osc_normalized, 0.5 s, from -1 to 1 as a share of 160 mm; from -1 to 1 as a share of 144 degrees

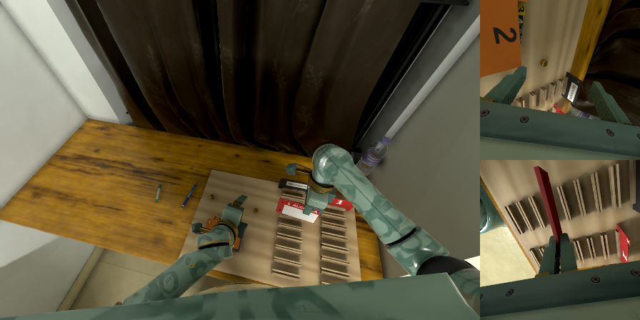R 346 -234 930, -13 6 -99, 91 -40 -15, 4. L 368 -29 890, 65 -34 -68, 62 -28 73, 96. Base. Camera 96 -6 1540, 60 -5 -80, -9 -100 0

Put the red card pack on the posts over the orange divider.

[0.219, 0.492, 0.008, 0.024, 0.050, -0.033, 1.00, 0.013, -0.245, 0.169, -0.057, -0.124, -0.018, -0.74, 0.000, 0.000, 0.000]
